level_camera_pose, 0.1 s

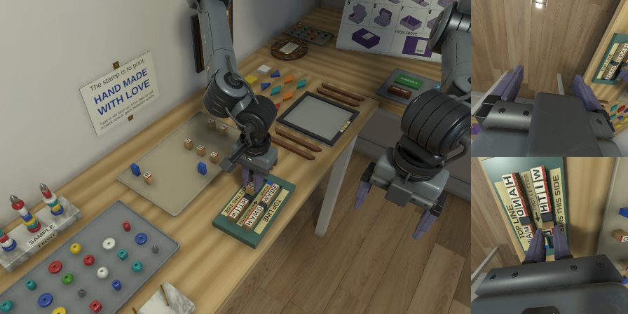R 40 662 563, 0 100 0, -84 0 54, 19. L 266 509 361, 0 100 0, -80 0 60, 94. Base. Camera 725, 0 71 70, 100 1 0
R510665391500600500416500554019 L566627340500600500420500560094 B500500500

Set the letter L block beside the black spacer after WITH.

R510668391500600500416500554011
